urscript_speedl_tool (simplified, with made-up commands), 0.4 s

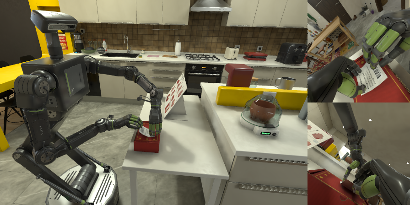R -72 540 811, 87 50 0, 50 -87 1, 18, tips 15 29 124, 21 62 125, 4 62 125, -12 63 121, -27 65 109. L 3 570 801, -1 100 1, 5 -1 100, 34, tips 15 -22 125, 21 -73 126, 4 -70 125, -13 -72 122, -27 -74 109. Base. Camera 1394, 1 43 90, 100 -2 0

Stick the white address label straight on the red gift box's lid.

right: speedl(in_tool([0.002, -0.009, -0.026, 0.26, 0.01, 0.00]), a=5)
right: rq_move(212)
right: set_thumb([0.000, 0.004, 0.002])
right: set_index([0.000, 0.000, 0.000])
right: set_middle([0.000, 0.000, 0.000])
right: set_ring([0.000, 0.000, 0.000])
right: set_little([0.000, 0.000, 0.000])
left: speedl(in_tool([0.001, 0.001, -0.001, 0.00, 0.00, 0.00]), a=5)
left: rq_move(144)
left: set_thumb([0.000, 0.000, 0.000])
left: set_index([0.000, 0.004, -0.001])
left: set_middle([-0.002, -0.003, -0.002])
left: set_ring([0.000, 0.000, 0.000])
left: set_little([0.000, 0.000, 0.000])
set_base([0.000, 0.000, 0.000])
